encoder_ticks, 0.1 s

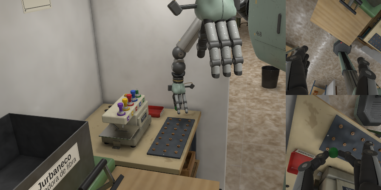R joints 43 87 -97 87 -33 2 -5, 286 -614 94, 6 2 -100, -9 100 1, 20, tips 0 -20 144, 23 86 142, 0 18 146, -23 87 141. L joints -17 140 38 112 -78 47 -128, 442 300 624, 0 0 -100, 0 -100 0, 126, tips 0 76 145, 23 -74 147, 0 -74 147, -23 -74 147. Torso joints 922. Base. Camera 678 895 803, -12 -92 -37, -99 16 -7
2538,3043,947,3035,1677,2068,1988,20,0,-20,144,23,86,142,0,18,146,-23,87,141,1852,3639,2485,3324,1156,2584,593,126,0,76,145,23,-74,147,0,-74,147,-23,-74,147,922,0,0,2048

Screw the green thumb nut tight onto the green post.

2586,3059,993,3047,1576,2066,1851,5,0,-6,139,23,88,140,0,-3,136,-23,84,143,1851,3639,2485,3323,1156,2584,593,126,0,76,145,23,-74,147,0,-74,147,-23,-74,147,922,0,0,2048
